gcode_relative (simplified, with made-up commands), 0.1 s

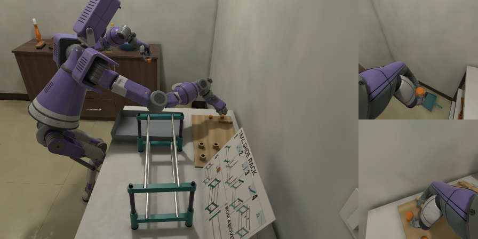R 681 -487 65, 45 6 -89, 11 -99 -1, 21, tips 15 21 124, 15 72 125, 7 43 75, -10 40 66. L 500 37 264, 8 -45 -89, -98 -20 1, 10, tips 14 -29 124, 16 -63 125, 7 -45 63, -10 -43 56. Base. Camera -318 -1287 830, 53 64 -56, 78 -62 4

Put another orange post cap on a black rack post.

T1 G91 G1 X4.7 Y0.2 Z-9.2 A0.0 B0.0 C0.0 S20.4
T1 M100 (thumb) 0.0 2.1 -0.1
T1 M100 (index) 0.0 -1.2 -0.1
T2 G91 G1 X0.0 Y0.0 Z0.0 A0.0 B0.0 C0.0 S0.0
